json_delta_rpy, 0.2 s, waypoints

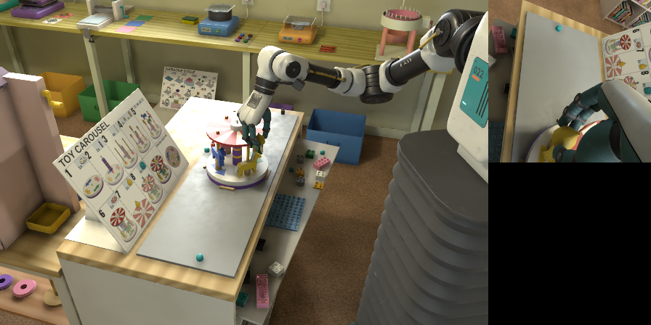R 416 -374 992, -16 -13 -98, 78 58 -21, 21, tips 15 27 124, 24 62 125, 6 64 126, -10 43 56, -22 41 51. Base. Camera 601 655 1652, -11 -81 -58, -99 13 0

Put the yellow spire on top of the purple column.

{"arm": {"position": {"x": 18.7, "y": -27.9, "z": 29.3}, "rotation": {"roll": 1.1, "pitch": 0.4, "yaw": 9.5}, "grip": 0.07, "thumb": {"thumb_x": 0.9, "thumb_y": 9.9, "thumb_z": -2.1}, "index": {"index_x": -0.8, "index_y": -4.5, "index_z": -1.2}, "middle": {"middle_x": -0.2, "middle_y": -5.4, "middle_z": -1.7}, "ring": {"ring_x": -0.4, "ring_y": -0.4, "ring_z": 0.3}, "little": {"little_x": 0.4, "little_y": 0.0, "little_z": 0.1}}, "base": {"forward": 0.1, "left": 0.1, "turn_left": 0.0}}
